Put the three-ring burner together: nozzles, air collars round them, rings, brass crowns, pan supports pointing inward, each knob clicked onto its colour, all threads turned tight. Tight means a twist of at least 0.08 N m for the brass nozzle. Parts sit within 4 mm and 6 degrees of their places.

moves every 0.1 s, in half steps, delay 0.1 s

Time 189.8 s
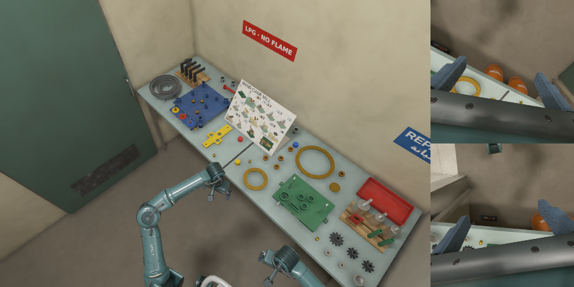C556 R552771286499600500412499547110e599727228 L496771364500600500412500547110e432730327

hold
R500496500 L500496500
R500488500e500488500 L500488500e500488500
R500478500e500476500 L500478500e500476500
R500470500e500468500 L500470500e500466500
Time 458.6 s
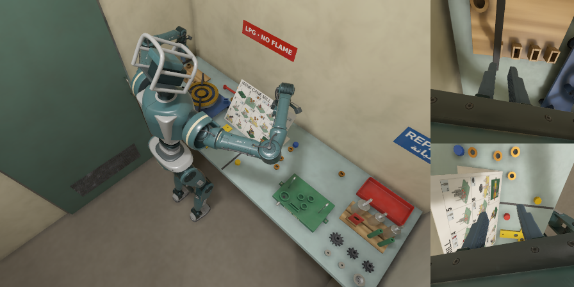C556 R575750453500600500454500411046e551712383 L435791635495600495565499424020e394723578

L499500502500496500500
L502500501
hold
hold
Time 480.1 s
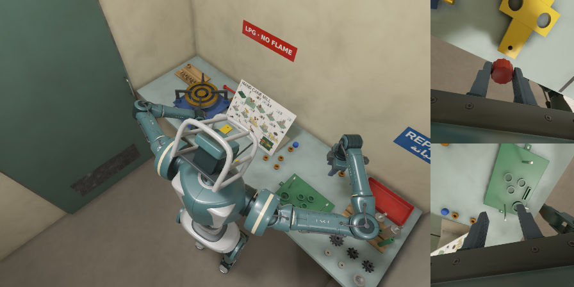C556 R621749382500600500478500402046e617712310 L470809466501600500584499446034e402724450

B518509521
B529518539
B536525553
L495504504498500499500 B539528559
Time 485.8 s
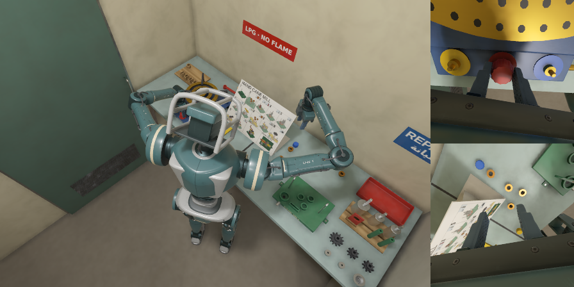C556 R604750447500600500504500400046e618712376 L439816524500600501555500416034e395729472

L502498497
L502496497
hold
hold
L501498498500500500500
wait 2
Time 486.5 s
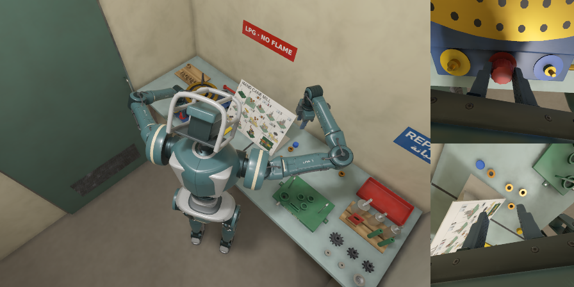C556 R604750447500600500504500400046e618712376 L439816524500600500554500416034e395729472

hold
L500500500
hold
hold
hold
L500500500500500500510
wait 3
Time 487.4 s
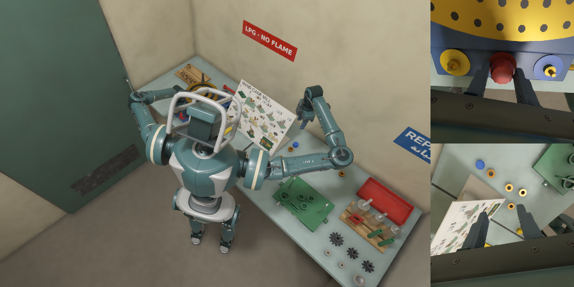C556 R604750447500600500504500400046e618712376 L439816524500600500555500416044e395729472

L501490498
L504458495500502500500
L514430488
L539438462498498499500
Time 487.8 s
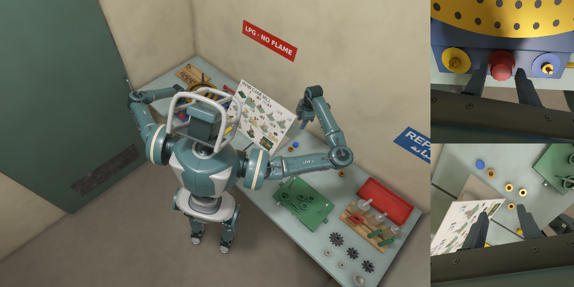C556 R604750448500600500504500400046e618712376 L440810524500600501554500416044e393726471

L566462437498496499500
L580488425499496502500
L585506419500494500500e525492514
L584516416498494499500e534498518
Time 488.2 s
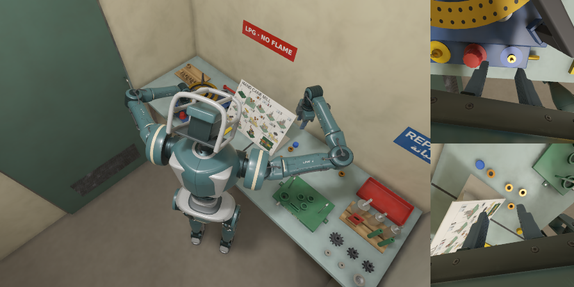C556 R604750447500600500504500400046e618712376 L455803509500600500556500417044e395723472

L585516419498496499500e546500522
L586514417498496499500
L587514415500494500500
L586514417500494500500
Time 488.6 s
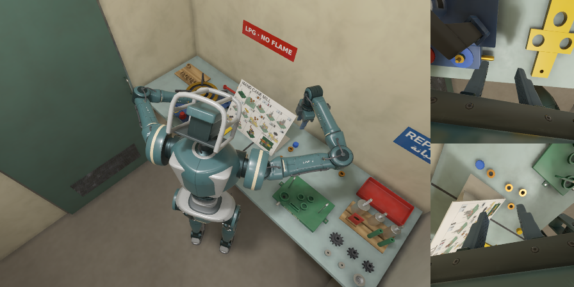C556 R604750447500600500504500400046e618712376 L473806491500600500559500419044e407723477

L586514417498494499500
L585514419
L584514416498496499500
L584514416498494499500e598516507
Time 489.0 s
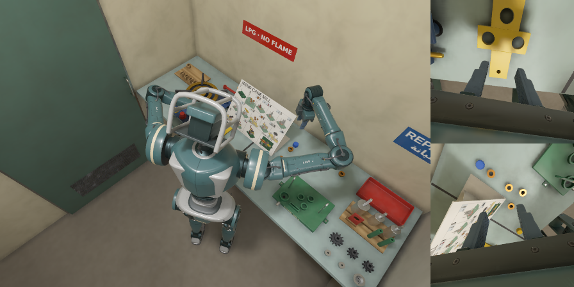C556 R604750448500600500504500400046e618712376 L492810472500600500562500422044e425728481

L583514417500494500500
L586514417500494500500
L585514419
L578512424500496497500
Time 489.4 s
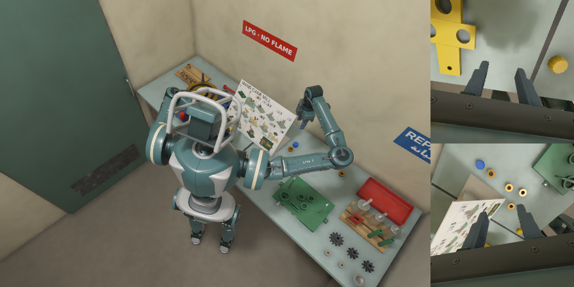C556 R604750447500600500504500400046e618712376 L511813453499600500565501424044e449733479

L572512429498496499500
L560510440500496500500
L545506454
L524502475
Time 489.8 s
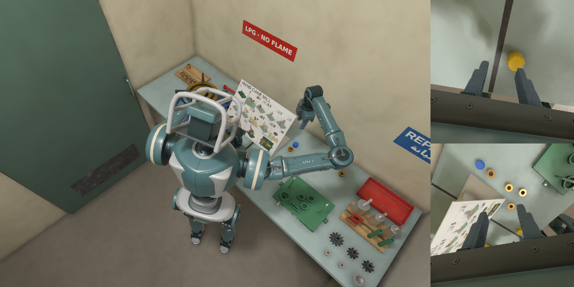C556 R604750447500600500504500400046e618712376 L525815439499600500568501426044e465737473

hold
hold
hold
hold
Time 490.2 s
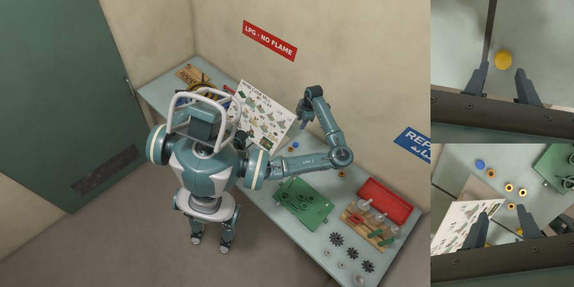C556 R604750447500600500504500400046e618712376 L527816437500600500568500426044e466738473

hold
L499502502
hold
hold
L500504500500498500509
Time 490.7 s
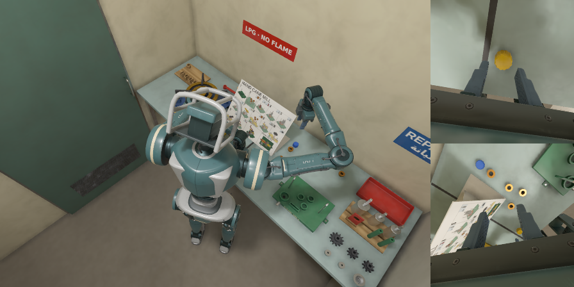C556 R604750447500600500504500400046e618712376 L527816437500600500568500426044e465738473

L501528498
L502554497
L502554497
L501542498e506518492
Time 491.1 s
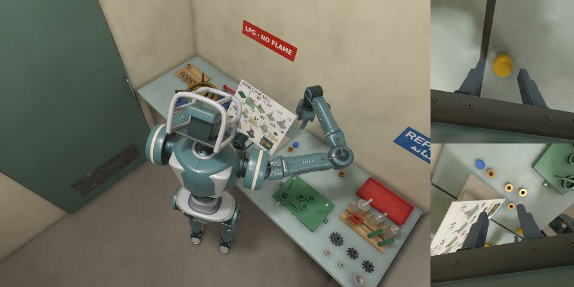C556 R604750447500600500504500400046e618712376 L528825437499600500568501427053e467743471

L501524498
hold
hold
L499500502498500499460
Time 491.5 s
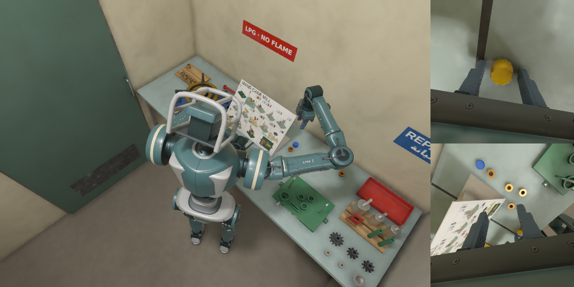C556 R604750447500600500504500400046e618712376 L528828437500600500568500427053e467744470

L499500502500500500460
L500500500500500500460
L500498500500500500461
hold
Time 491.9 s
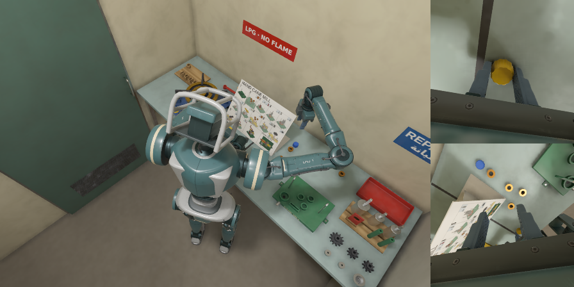C556 R604750447500600500504500400046e618712376 L528828437500600500568500427034e467744471

L500500500
L500496500
L496472502
L486446509500496500500
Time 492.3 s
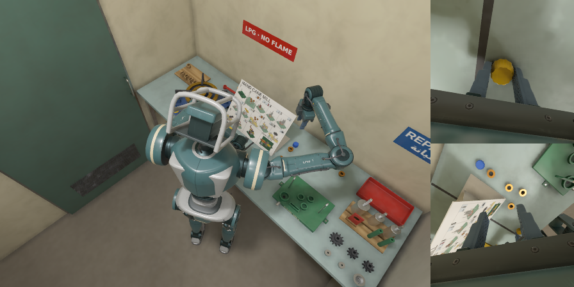C556 R604750447500600500504500400046e618712376 L527825437500600500568500427034e466742471

L457444527500488500500
L426454547500480500500
L407468560499474502500
L400482565499472502500
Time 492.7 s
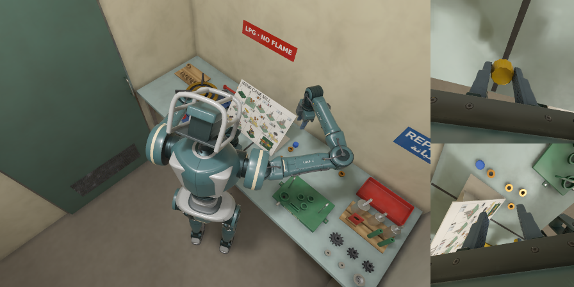C556 R604750448500600500504500400046e618712376 L513815446500600500578500437034e450735479

L400488565499472502500e385472518
L398490565499472502500e384474507
L400488565500472500500e382478496
L402488569502472501500e384478487
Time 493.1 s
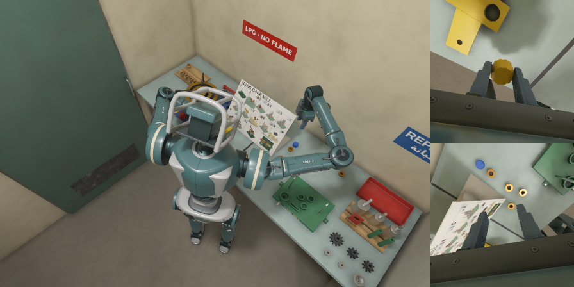C556 R604750448500600500504500400046e618712376 L490812461501600499590499456034e423729481

L404488573500470503500e393478479
L406488577499470502500e401480472
L411488581502472501500
L413488585502472501500
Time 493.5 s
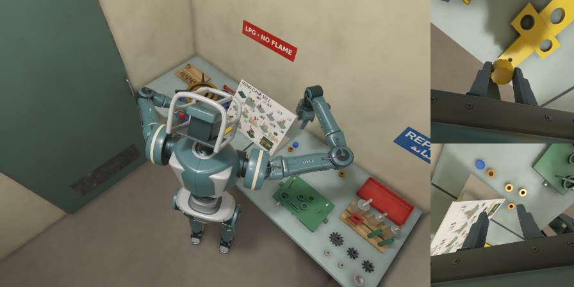C556 R604750447500600500504500400046e618712376 L470809478500600500597500477034e400725475

L418486588499472502500
L423486592499472502500
L426488594502470501500
L427488595502470501500
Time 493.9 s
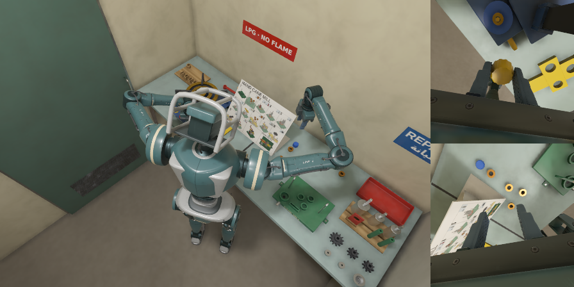C556 R604750447500600500504500400046e618712376 L453806498500600499600500499034e389724468

L430488598502472501500e494494495
L435488599502472501500e505496504
L435488602502472501500e516502512
L436490600500472500500e522504514
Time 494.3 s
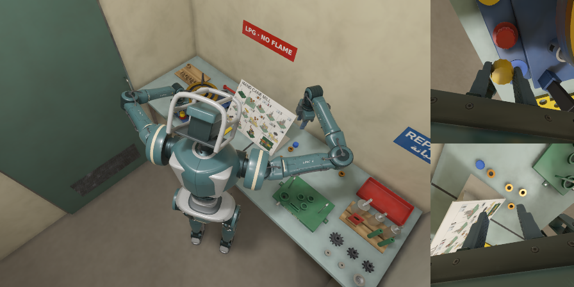C556 R604750447500600500504500400046e618712376 L438803520500600499598500521034e389724468

L440498592500474500500
L447510583500478503500
L464530558500484503500
L480544530502492501500
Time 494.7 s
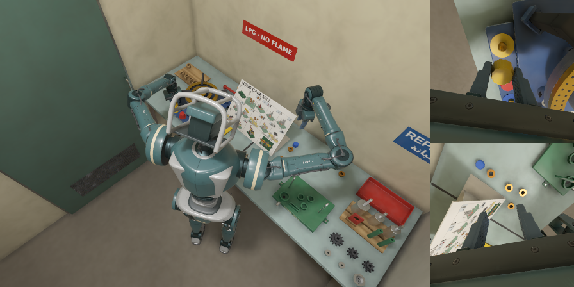C556 R604750447500600500504500400046e618712376 L427805538501600498593500537034e397728473

L493532510
L499510502502498501500
hold
hold
